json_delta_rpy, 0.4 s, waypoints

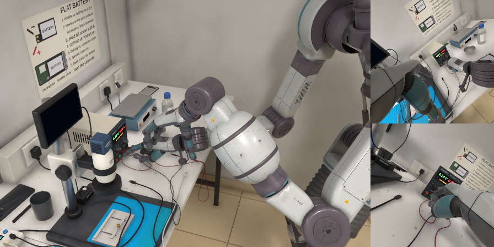R 713 -259 7, 39 -26 -88, 73 -49 47, 0, tips 44 96 117, 40 137 150, 7 50 80. L 653 -20 234, 0 0 -100, -73 69 0, 119, tips 21 14 152, 30 -130 154, 6 -130 154. Base. Camera 841 832 872, -22 -82 -53, -97 26 0

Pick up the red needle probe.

{"right": {"position": {"x": -50.9, "y": 3.4, "z": 50.0}, "rotation": {"roll": 4.2, "pitch": 5.6, "yaw": 0.2}, "thumb": {"thumb_x": 0.8, "thumb_y": 0.1, "thumb_z": 0.4}, "index": {"index_x": 0.0, "index_y": -0.7, "index_z": -0.2}, "middle": {"middle_x": 0.0, "middle_y": 0.1, "middle_z": 0.5}}, "left": {"position": {"x": -0.4, "y": 0.4, "z": 0.0}, "thumb": {"thumb_x": -0.1, "thumb_y": 0.0, "thumb_z": 0.0}}, "base": {"forward": -0.1, "left": 0.2, "turn_left": 0.0}}
